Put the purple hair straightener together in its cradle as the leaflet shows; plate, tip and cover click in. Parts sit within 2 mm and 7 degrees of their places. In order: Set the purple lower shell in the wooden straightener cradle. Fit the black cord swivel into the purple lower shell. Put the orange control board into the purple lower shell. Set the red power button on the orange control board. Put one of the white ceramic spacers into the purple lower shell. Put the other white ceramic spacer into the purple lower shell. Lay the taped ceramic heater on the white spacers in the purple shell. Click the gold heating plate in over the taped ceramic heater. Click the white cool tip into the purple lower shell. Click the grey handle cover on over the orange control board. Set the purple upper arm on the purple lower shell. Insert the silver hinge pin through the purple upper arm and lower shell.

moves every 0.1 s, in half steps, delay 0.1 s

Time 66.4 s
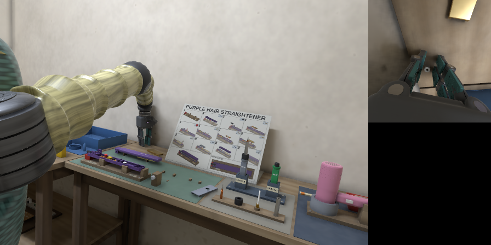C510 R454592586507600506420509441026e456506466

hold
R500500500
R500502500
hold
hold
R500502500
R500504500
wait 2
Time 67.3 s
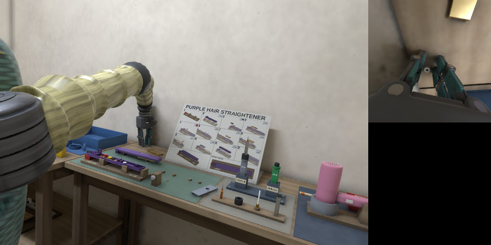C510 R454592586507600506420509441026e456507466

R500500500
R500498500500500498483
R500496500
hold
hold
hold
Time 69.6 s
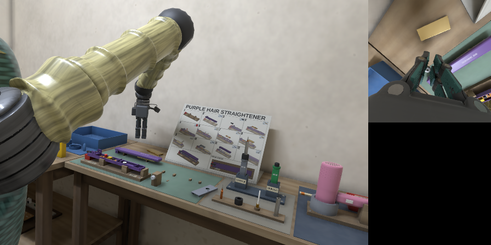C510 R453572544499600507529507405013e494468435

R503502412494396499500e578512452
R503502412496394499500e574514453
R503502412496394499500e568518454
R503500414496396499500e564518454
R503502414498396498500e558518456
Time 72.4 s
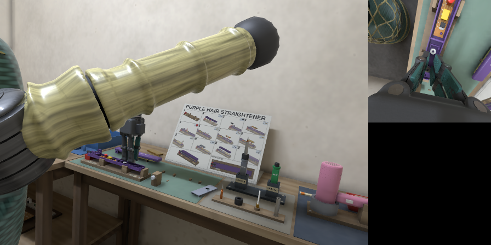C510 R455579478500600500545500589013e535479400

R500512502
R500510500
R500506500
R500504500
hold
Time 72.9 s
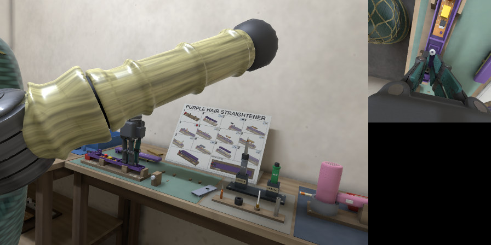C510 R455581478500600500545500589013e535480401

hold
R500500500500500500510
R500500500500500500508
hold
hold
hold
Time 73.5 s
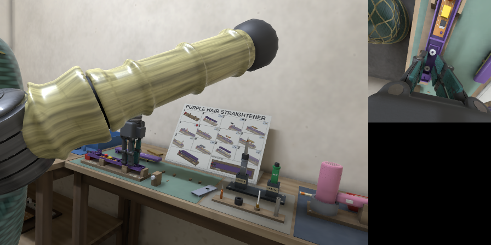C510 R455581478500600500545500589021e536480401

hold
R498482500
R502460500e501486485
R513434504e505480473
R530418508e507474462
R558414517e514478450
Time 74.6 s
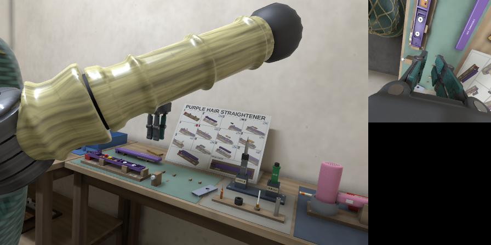C510 R483555485500600500545500589021e543477382

R623488522e520520469
R624494520e519522474
R626500516500498498500e518524476
R625502512e516524480
R624502506e516522478
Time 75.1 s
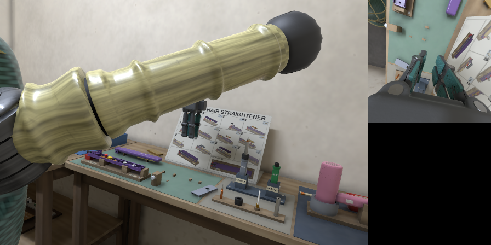C510 R516552490499600500544501590024e548483375

R623500504e515520481
R624500498502498498503e513520483
R623502494e513520481
R626502487e513520481
R623502482e511520484
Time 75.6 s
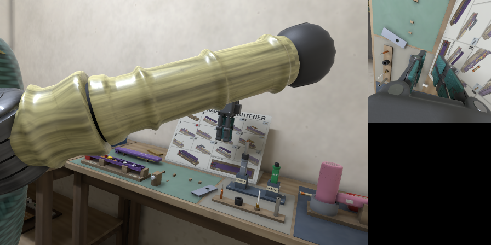C510 R550552489499600500543500590027e552489369

R622502478500498498500e509518486
R621504474e510520488
R620510470e510520488
R618516466500498498500e508520490
R617522464e509524494
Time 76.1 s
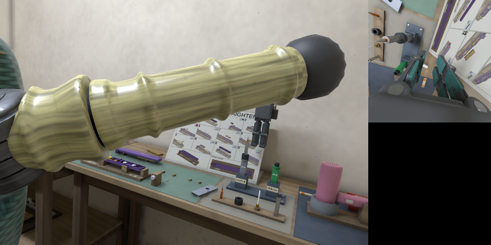C510 R586554481499600500542500591027e555494366

R615530463e509530496
R611540462e508530498
R605552463e507532503
R593566465502498498500e509538504
R580582470e510546508
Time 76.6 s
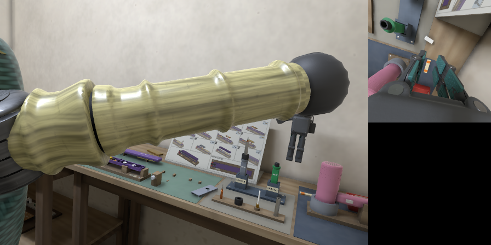C510 R613564472499600500541500591027e557503366

R559590478e508546509
R534586487e508540511
R513562495e505528503
R504536499
R500520500
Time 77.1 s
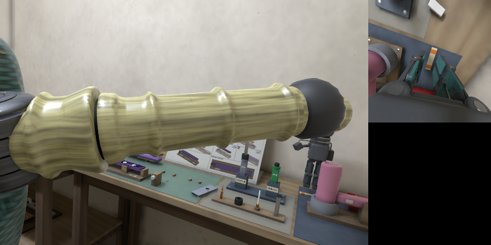C510 R624584467499600500541500591027e558512368

R498512502
hold
hold
hold
hold
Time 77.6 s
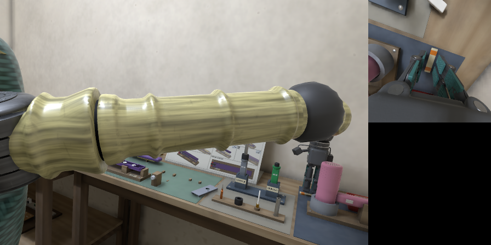C510 R624587467500600500541500591027e558513368

hold
R498498498
hold
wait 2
R503512504
R505526507
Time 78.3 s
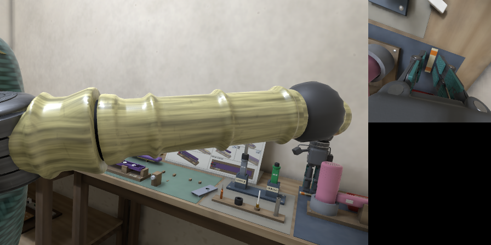C510 R624587467500600501541500591027e558513368

R503526505
R500516502
R498504498500500498500
hold
hold
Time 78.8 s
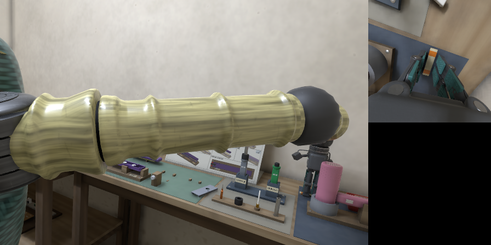C510 R625592468500600500541500591027e558515370

R498498500500500500484
hold
hold
hold
hold
R500498500500500500494
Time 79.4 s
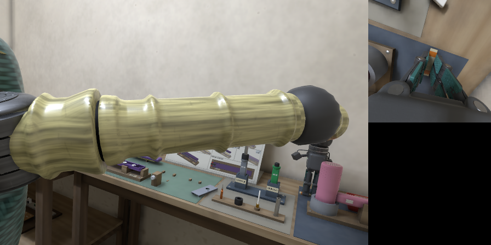C510 R625591468500600500541500591015e558515370

hold
hold
hold
R498480500
R495458503
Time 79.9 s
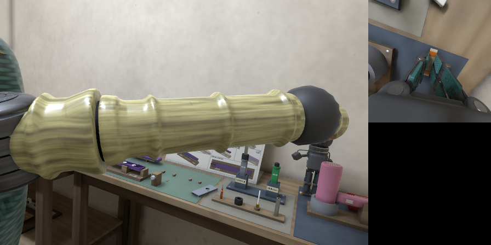C510 R625590468500600500541500591015e558514370

R481432506e498474490
R464416511e498464488
R437414521e497460486
R410426530
R393446536
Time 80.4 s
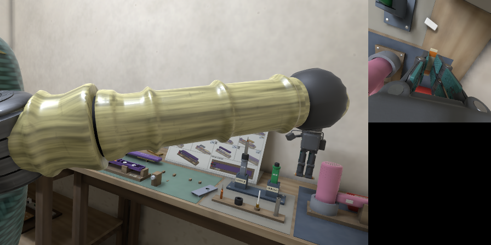C510 R612571473501600500541499591015e557504366

R385460537
R381474536498500502500e494476499
R378484533498502502500e496484501
R376492533e495484505
R374496531e494484509
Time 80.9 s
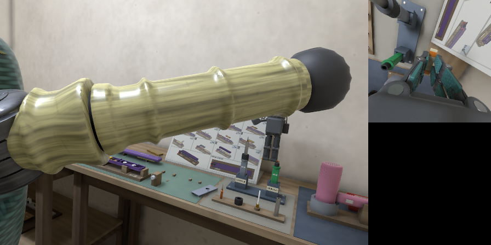C510 R578564482501600500541500591015e556497365

R373500529e493486514
R373500526e491482516
R373500519500502502500e491482516
R373500515e489482518
R370502512e488482523
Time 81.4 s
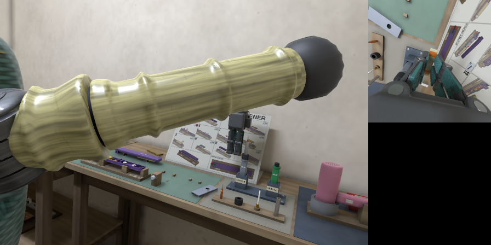C510 R547564488501600500542499591015e553492369

R371502507e487482527
R372500503498502500500e487482525
R371500497e485480527
R371500495500502502500e483478528
R372500491e482478530
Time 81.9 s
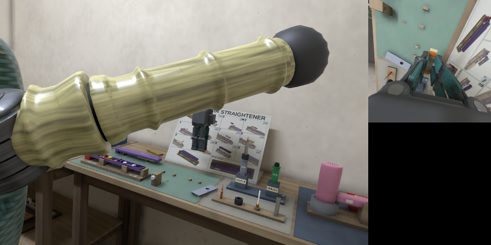C510 R513564488501600500543499590015e549486376

R373500487e480478533
R371500485e477476537
R372502483498502502500e476478542
R374506480e473478546
R375514478e469478549
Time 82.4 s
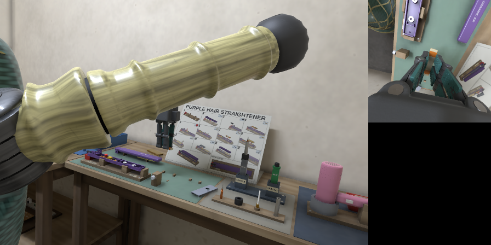C510 R479564483501600500544500590015e543479386

R379524477e468484553
R396538480e472496555
R419548484500502500500e477506549
R451544489
R478534494500500502500
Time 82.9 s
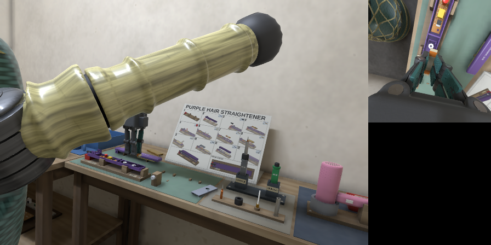C510 R455574478501600500545500590015e535478399

R494518499
R500510500
R500504502
hold
hold
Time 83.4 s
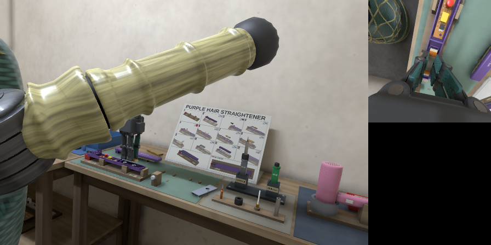C510 R454577478500600500544500590015e535479400

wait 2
R498506500
R498512502
R500514502
R500510500
R498508500
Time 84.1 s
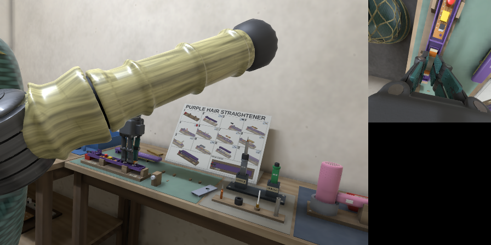C510 R454580479500600500544500590015e535480401

R498508500
hold
R500502500
hold
hold
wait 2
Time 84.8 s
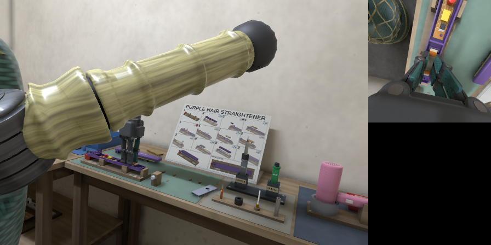C510 R454581479500600500544500590015e535480402

R500500500
hold
hold
R500500500500500500510
R500500500500500500507
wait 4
R500482500e501496496
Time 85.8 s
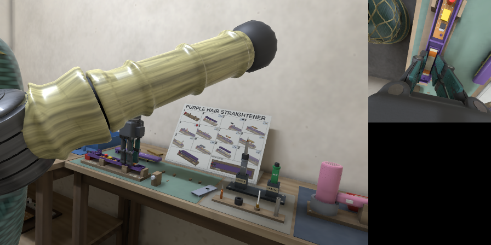C510 R454581479500600500544500590022e535481402

R500466508e499490494
R503460536e491488506
R509464566500504500506e481494526
R513474593500506498500e474502544
R516486609500510500512e467510558
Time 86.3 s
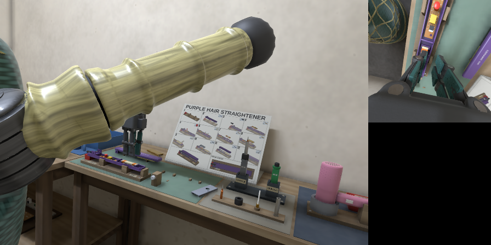C510 R456572489500600500546500589026e532479406

R515494617500512500500e462516565
R518498619502516500505e460518565
R516502619502516500500e456520566
R518502619502516500506e452522567
R518506619502516498500e450528567
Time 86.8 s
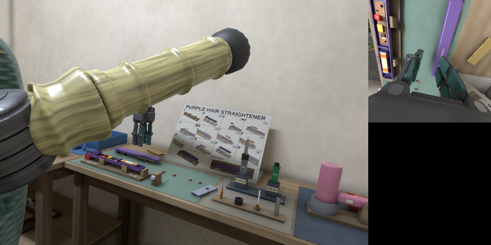C510 R461571520500600499557501582043e521484424

R518508619504518497500e447534570
R519518616504518497500e444540568
R522530608504516499500e444546568
R521546586502514500500e456550554
R520554561502512500500e467548541
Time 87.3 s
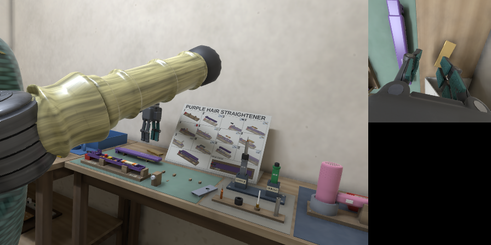C510 R466576550500600499569501573046e506496442

R515546534504508497500e484534524
R509532513504504497500
R504518501
R504510499502502500500
hold
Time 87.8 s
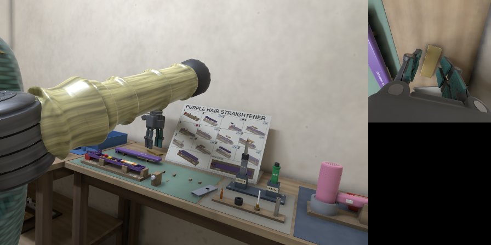C510 R469585556500600500572500569046e504502445

R500500500500500500500
hold
hold
R500510502
R501520504
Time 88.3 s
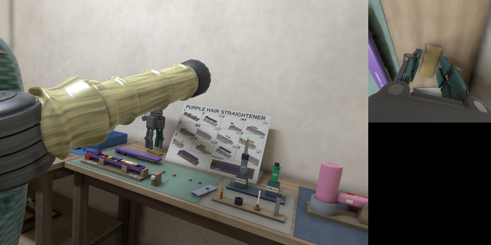C510 R469586556500600500573500569046e504502445

R501524504
R501520504
R500514502
R500508500
hold
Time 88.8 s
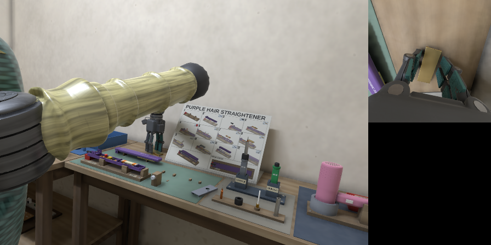C510 R469591557500600500573500569046e504504446

hold
R498500500500498500478
hold
R500500500500500500500
hold
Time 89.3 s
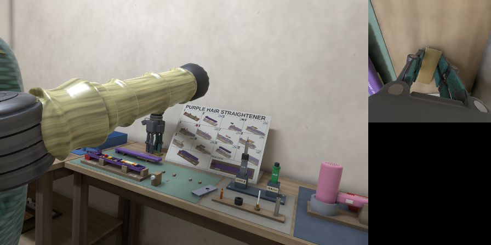C510 R469591557500600500572500569034e504504446

hold
hold
R498482500
R495464497
R489442484e509468484
